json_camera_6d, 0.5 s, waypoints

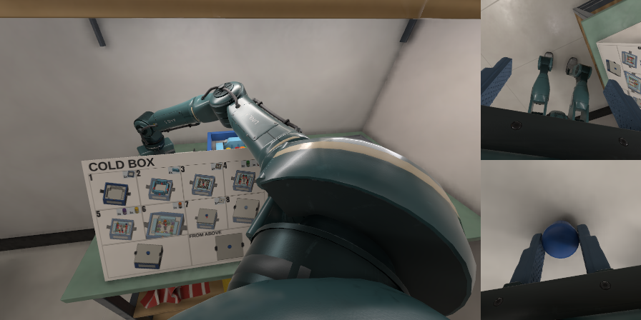R -307 32 702, -10 69 72, 79 -39 48, 39. L -430 62 113, 0 79 61, 51 -53 68, 110. Base. Head -59 38. Camera 1309, 0 -79 -61
{"right": {"position": [-0.307, 0.032, 0.702], "rotation": [-0.609, -0.610, 0.507, 0.787, -0.386, 0.481], "gripper": 0.039}, "left": {"position": [-0.430, 0.062, 0.113], "rotation": [-0.858, -0.315, 0.406, 0.514, -0.526, 0.678], "gripper": 0.110}, "base": [0.000, 0.000, 0.000], "head": [-1.031, 0.660]}

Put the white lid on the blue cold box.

{"right": {"position": [-0.331, 0.013, 0.684], "rotation": [-0.610, -0.609, 0.507, 0.787, -0.386, 0.482], "gripper": 0.028}, "left": {"position": [-0.431, 0.062, 0.114], "rotation": [-0.858, -0.315, 0.406, 0.514, -0.526, 0.678], "gripper": 0.110}, "base": [0.000, 0.000, 0.000], "head": [-1.031, 0.660]}
